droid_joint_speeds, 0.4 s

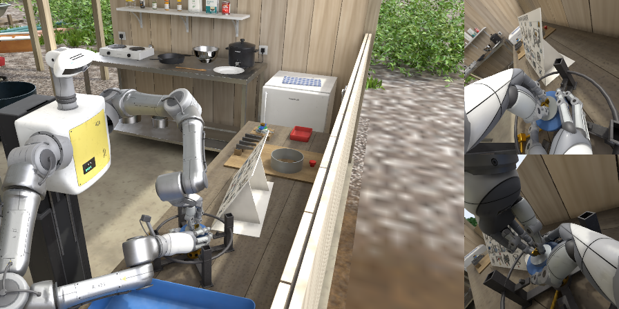R joints 16 56 -33 109 -78 24 -155, 524 -116 121, -10 92 -39, 99 11 0, 85, tips 12 12 135, 25 112 135, 8 116 135, -11 113 131. L joints 109 4 -103 62 -75 101 -24, 536 -115 147, 0 0 -100, -12 -99 0, 6, tips 17 -39 134, 26 -62 135, 7 -61 134, -11 -47 60. Torso joints 731. Base. Camera 875 -1103 933, -19 87 -45, 97 23 3

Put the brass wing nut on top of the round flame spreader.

[-0.01, -0.01, 0.00, -0.01, 0.01, 0.00, -0.01, 0.32, 0.000, 0.000, 0.000, 0.000, 0.000, 0.000, 0.000, 0.000, 0.000, 0.000, 0.000, 0.000, 0.17, 0.20, -0.02, 0.66, -0.51, -0.52, -0.70, 1.00, 0.000, 0.000, 0.000, 0.000, 0.000, 0.000, 0.000, 0.000, 0.000, 0.000, 0.000, 0.000, 0.003, 0.000, 0.000, 0.000]
